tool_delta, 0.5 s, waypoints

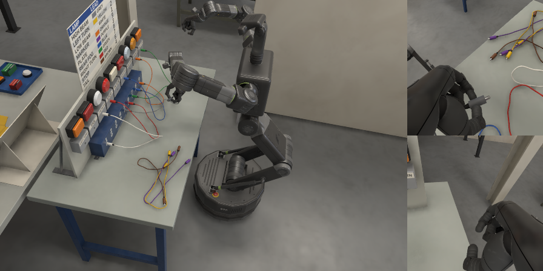R -24 1019 1792, -27 94 -22, -63 1 78, 12, tips 17 28 106, 17 66 108, 6 44 74, -10 40 66, -21 39 59. L -90 1135 1298, -47 86 -21, -76 -27 58, 2, tips 19 -34 106, 18 -57 108, 6 -46 62, -10 -43 56, -22 -42 50. Base. Camera 1299, 6 73 68, 100 -8 0

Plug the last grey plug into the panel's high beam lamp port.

R501500500500500500499t499499500i500500500m500500500r500500500l500500500 L485626479458478543499t502480489i504518488m500500499r499500500l501500500 B500500500
